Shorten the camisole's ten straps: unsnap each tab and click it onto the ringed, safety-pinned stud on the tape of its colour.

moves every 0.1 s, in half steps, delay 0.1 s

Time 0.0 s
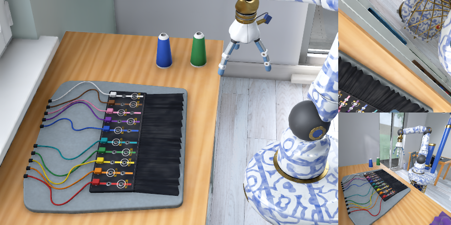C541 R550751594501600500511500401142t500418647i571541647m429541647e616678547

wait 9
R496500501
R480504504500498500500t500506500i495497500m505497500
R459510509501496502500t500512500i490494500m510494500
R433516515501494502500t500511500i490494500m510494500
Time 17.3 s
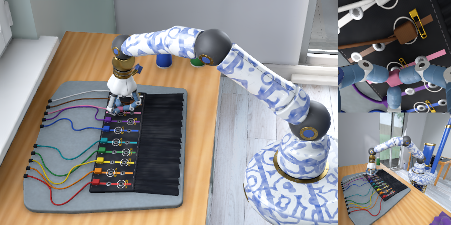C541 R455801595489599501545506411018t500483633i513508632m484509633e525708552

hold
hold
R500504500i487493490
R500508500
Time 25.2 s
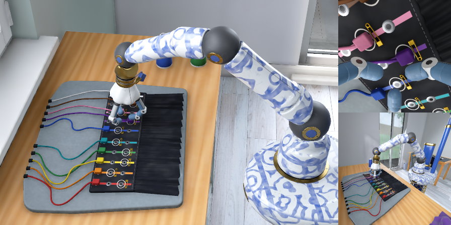C541 R457799580490599501545505411031t500476632i520511632m480512633e528702543

R445506471
R460514479e474534491
R480518490
R492520496t500503500i498499500m502499500
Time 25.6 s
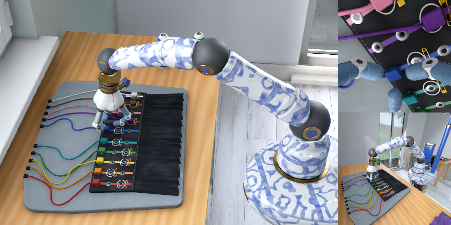C541 R446800574490600501545505411031t500477632i520512633m480512633e522709541

R498516501t500505500i496498500m504498500
R500512500m504498500
Rt500504500i496497500m504498500
Rt500503500i496497500m504497500
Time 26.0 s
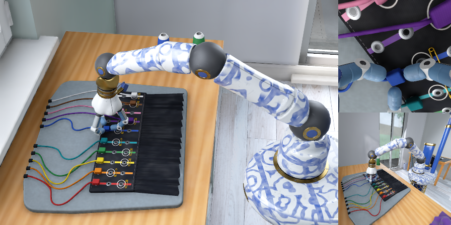C541 R445803574490599501545505411024t500481632i517510633m483510633e521711541

Rt500501500i496497500m504497500
Rt500499500i499500500m501500500
Rt500505496i492496494m509495494
Rt500512492i484491487m516491487
R501500502t500516489i479488481m521487481
Rt500515490i481489484m520488483
Rt500511493i485491488m516490487
hold
R500496500
R501488502
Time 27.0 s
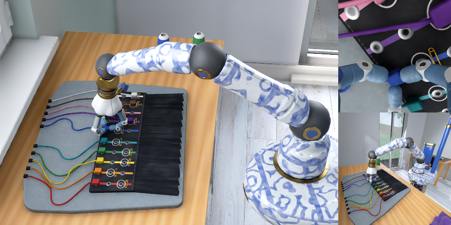C541 R445804574490599501545505411018t500483632i514508632m485509633e521711541

R501484502t500513492i483490486m518489485
R502484499t500514490i481489484m519488483
R510490497t500511492i485491488m516490487
R526494496
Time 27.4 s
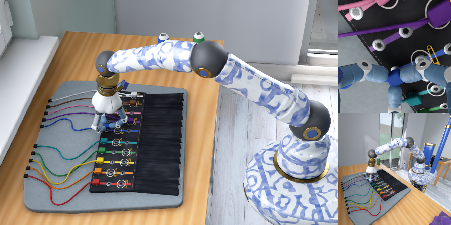C541 R445801574490599501545505411018t500483632i514508632m485509633e521710541

R537500499t500511493
R541504498
R533506498
hold
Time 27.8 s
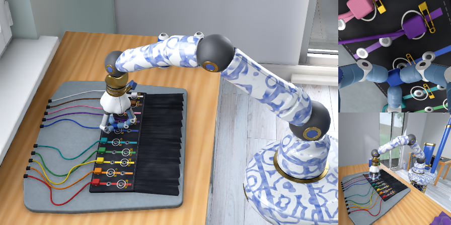C541 R452801573489599501545505411018t500482632i514508632m485509633e525705540

hold
R500500500
hold
R500502500
R501506502
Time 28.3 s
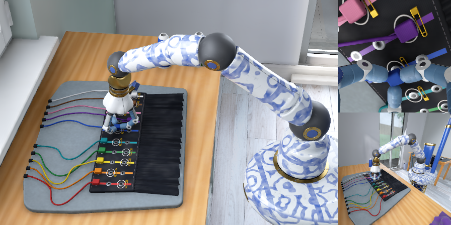C541 R454801573490599501545505411018t500482632i514508632m485509633e526703540

R501510502
R502512499
R500514500
R500518500i486491489
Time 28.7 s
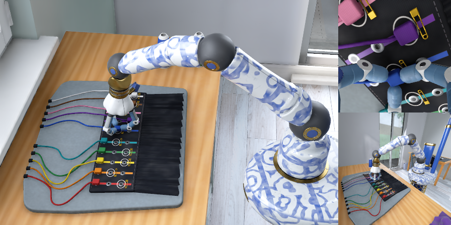C541 R454803573490599501545505411018t500483632i514508632m485509633e526704540

R500522500t500513492i484490487m517488485
Rt500514490i482489486m519487483
Rt500516489i479489483m522488482
hold
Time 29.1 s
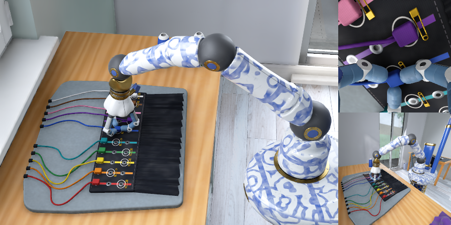C541 R454804573489599501545506411018t500482632i514508631m485508632e526704540

hold
R498514501t500508495i489494493m512493492
R498510501t500499500i499500500m501500500
R498508501i501500500m499500500
R498504501t500498500i501501500m499501500
Rt500497500i502501500m498501500
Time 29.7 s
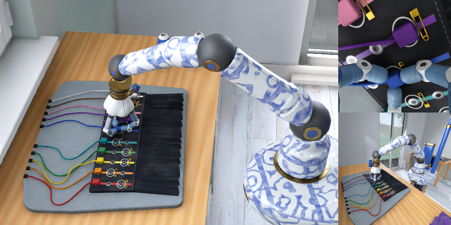C541 R454804573489599501545506411019t500482631i514508631m485509632e526704540

R500498500t500496501i503501501m497501501
R500492500i504502501m495502501
R500484500t500498500
R498476494t500499500m498501500
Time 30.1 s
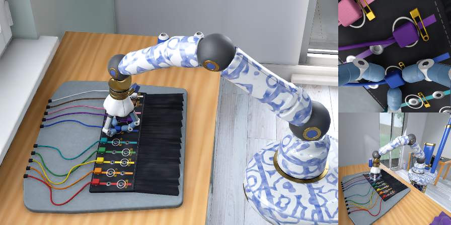C541 R454804573490599501545505411025t500478632i517509631m482510632e526704540

R498470486i502501501e506490486
R495474472t500499501i501501501e506492479
R492482461e503494476
R488486441i501501500
